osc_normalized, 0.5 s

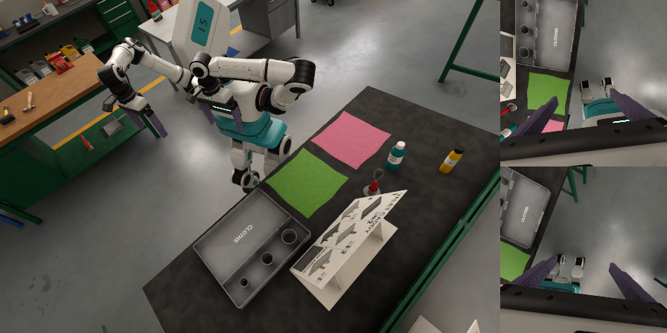R 416 -145 410, 0 0 -100, 0 -100 0, 128. L 276 131 392, 0 0 -100, 0 -100 0, 128. Base. Camera 756 684 1044, -42 -44 -80, -49 85 -21

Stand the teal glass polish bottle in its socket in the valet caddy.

[0.000, 0.000, 0.000, 0.000, 0.000, 0.000, -1.00, 0.000, 0.000, 0.000, 0.000, 0.000, 0.000, -1.00, 0.007, 0.001, 0.479]
